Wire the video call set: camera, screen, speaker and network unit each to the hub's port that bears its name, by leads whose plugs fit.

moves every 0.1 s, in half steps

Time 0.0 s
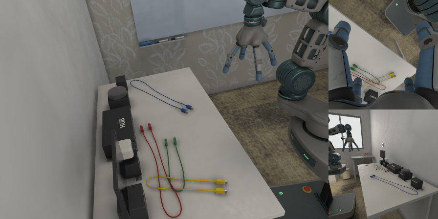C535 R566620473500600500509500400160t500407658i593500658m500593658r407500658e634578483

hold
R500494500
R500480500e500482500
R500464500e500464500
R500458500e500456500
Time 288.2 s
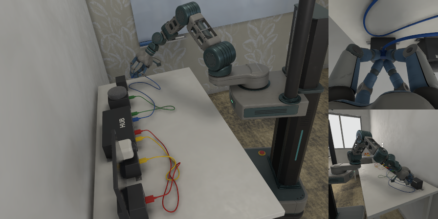C535 R427676596430569484468449420013t500481655i519500655m500513658r488500658e515591570

R487536496502498502500
R489526496
R491514496
R492506499
hold
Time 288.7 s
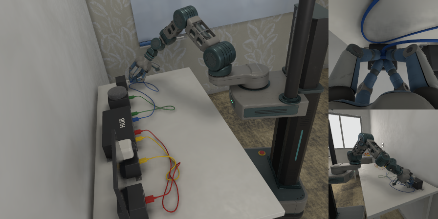C535 R424682595429569484469450419013t500481655i519500655m500513658r488500658e512595572

hold
hold
R498500498500500498500
R493502497
R489502498
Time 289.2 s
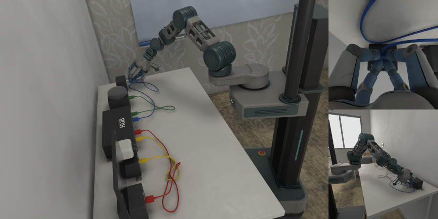C535 R423683595430570484468450420013t500481655i519500655m500513658r488500658e512595572

R489500498
R489500498
R489502496498500502500
R491502496
R493502495
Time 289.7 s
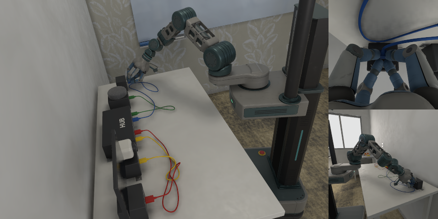C535 R421683595429569484468449420014t500480656i518500655m500513658r488500658e510596572

R493502495500498502500
hold
hold
R495500495501500506500
R497500496502500512500
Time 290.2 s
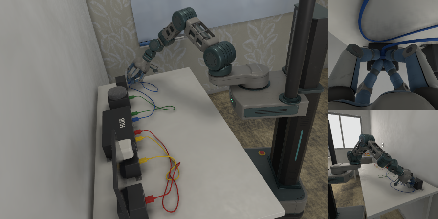C535 R421683595427567484470449419014t500480656i518500655m500513658r488500658e510597572

R497502496501500514500
R495502497498500513500
R493500495
R486500492
R479500487
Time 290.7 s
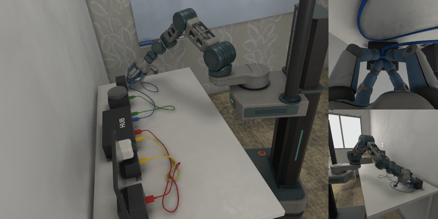C535 R421683595423562485473447420014t500480656i518500655m500513658r488500658e511598573

R473500485
R471502483
R472502483
R477502484
R477502484
hold
Rm500500501
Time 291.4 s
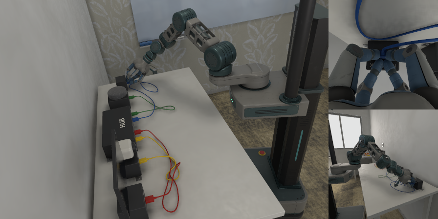C535 R419683594424563485472447420012t500480656i518500655m500511657r489500657e510598572

R477502484499496504500r499500501
Rr498500501
Rm500501501
Rt500516491i468500476m500501500r499500500
Rt500487500i508500498m500502500
R477504484t500481499i510500498m500503500r498500501
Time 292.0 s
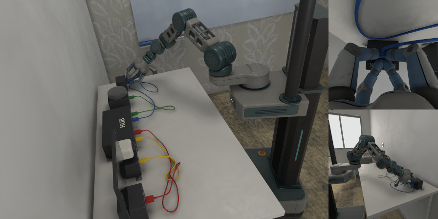C535 R419683594424563485472447420013t500478655i519500654m500510657r490500657e510598572

Rt500479499i510500498m500504501r497500502
Rt500492500i511500498m500506503r494500504
R479502485500498502500t500507501i508500501m500508505r492500505
Rt500512501i503500502
hold
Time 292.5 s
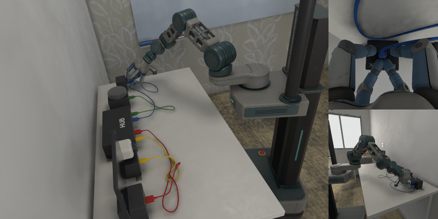C535 R419683594423562485473447420021t500470656i532500653m500510656r491500656e510599573

hold
hold
hold
R490498492
R500494500
R511490502
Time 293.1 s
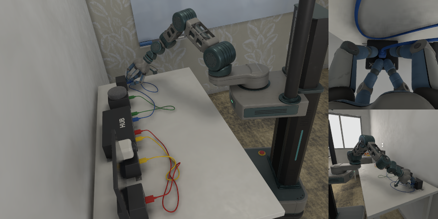C535 R420683594423562484473447420021t500472656i531500654m500512658r489500658e511598573

R519488503t500502500i499500500m500501500r498500500
R514494501m500497498r501500498
R509498504i499500501m500496498r503500498
Rt500498501i500500502r502500499
Rt500497502i500500503
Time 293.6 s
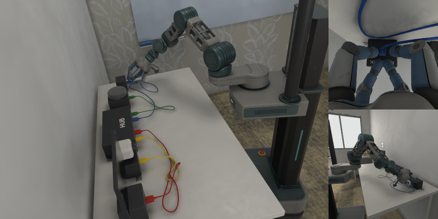C535 R422681594423562484474447420021t500473656i531500655m500512658r487500658e513596573

Rm500503500r497500500
Rt500498501
hold
R500500498m500502500
hold
hold
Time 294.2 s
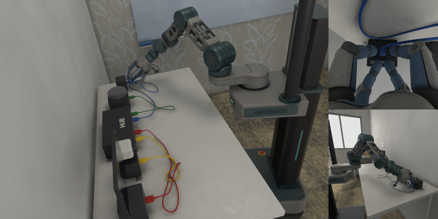C535 R423681595423562484474447420027t500470657i531500657m500516658r484500658e513596573

hold
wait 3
R508502501500502488500
R521504502498504478500
R530506507499504482500
R535512514
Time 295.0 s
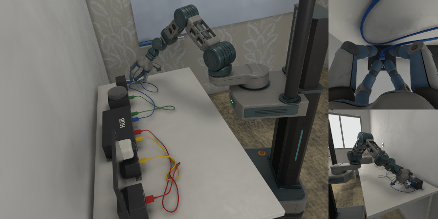C535 R427683596430570485466449421027t500470657i531500657m500516658r484500658e513594571

R524520512
R511524504
R495518497e494516501
R487508496e491512497
R480502491e487510496
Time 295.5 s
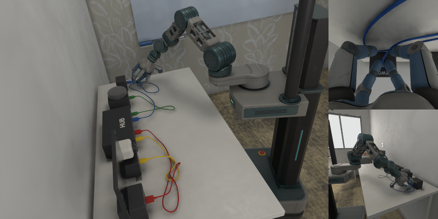C535 R428687596430570485466449421027t500470657i530500657m500516658r484500658e513596573

R476500490e486508492
R474500489r499500500
R467498488m500499499r496500501
R470500489r493500503
R471500487500498502500m500499500r490500504
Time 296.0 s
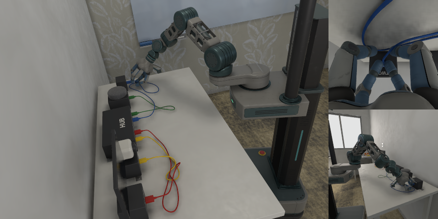C535 R426687596431570485465449421027t500470657i530500657m500516657r487500655e512597572

R471500487m500499501r488500506
Rm500499502
Rr489500506
hold
R473498487t500498500i501500501m500516500r481500502
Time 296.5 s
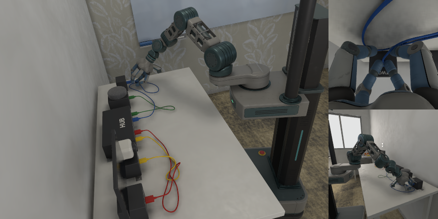C535 R427686596431570485465449421026t500470657i530500657m500515658r487500656e512597572

R488482488t500487500i513500500m500533498r464500500
R506456487m500538498r458500500
R531420482i510500500m500526499r454500503
R556400486m500505500r488500501
R574400481500496500500m500496501r505500501
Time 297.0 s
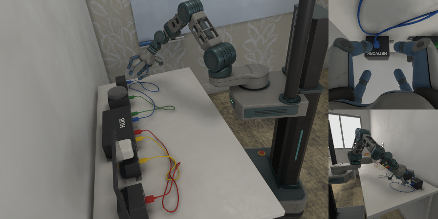C535 R434669592430570485467449420072t500457658i542500657m500548656r447500656e518586565

R588412470500490500500m500494501r511500501
R597422464498488500500m500496501r508500501
R599428462498488500500
R589438464498490498500
R573448466500492498500
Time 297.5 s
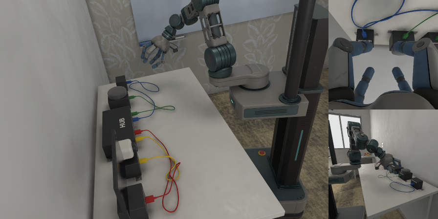C535 R458650583431569480473449418067t500457658i543500658m500543657r457500657e535572552

R554462474500494498500
R538474483
R519486493
R506496499498498500500
hold
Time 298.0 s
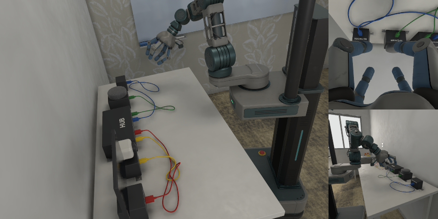C535 R464645579432570478475449418067t500457658i543500658m500543658r457500658e540568546

R500500500
hold
hold
hold
hold
